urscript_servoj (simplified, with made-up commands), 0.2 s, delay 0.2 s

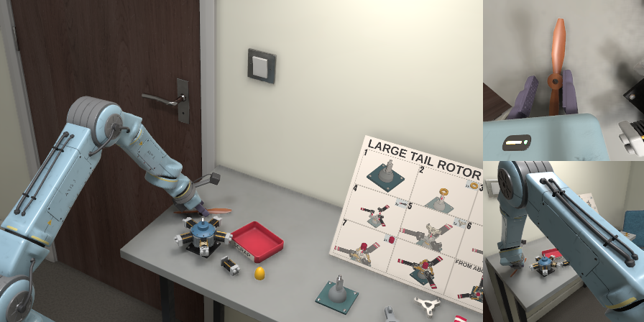R joints -4 52 -4 94 -77 22 -79, 703 -52 15, 45 -35 -82, -62 -78 -1, 42. Torso joints 510. Camera -462 -842 1092, 73 42 -54, 51 -86 2
servoj([-0.0767, 0.9124, -0.0747, 1.6376, -1.3393, 0.3918, -1.3773])
rq_move(107)
set_torso([0.510])

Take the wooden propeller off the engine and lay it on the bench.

servoj([-0.0650, 0.8889, -0.0637, 1.6502, -1.3282, 0.4002, -1.4049])
